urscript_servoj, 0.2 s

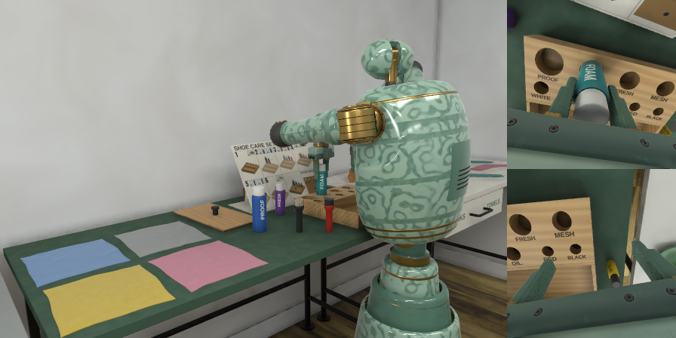R joints -20 131 9 137 114 -55 72, 343 -308 145, 0 0 -100, 0 -100 0, 110. L joints 90 -5 -87 85 118 -114 120, 412 -103 135, 1 0 -100, -14 -99 0, 43. Torso joints 298. Base. Camera -481 1285 466, 66 -73 -18, -74 -67 -3
servoj([-0.3564, 2.2891, 0.1616, 2.3869, 1.9893, -0.9663, 1.2597]) # right
rq_move(0) # right
servoj([1.5762, -0.0908, -1.5176, 1.4836, 2.0650, -1.9899, 2.0859]) # left
rq_move(156) # left
set_torso([0.298])
set_base([0.000, 0.000, 0.0000])

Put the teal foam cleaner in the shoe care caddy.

servoj([1.5640, -0.0905, -1.5224, 1.4834, 2.0490, -1.9823, 2.0807]) # left
rq_move(167) # left
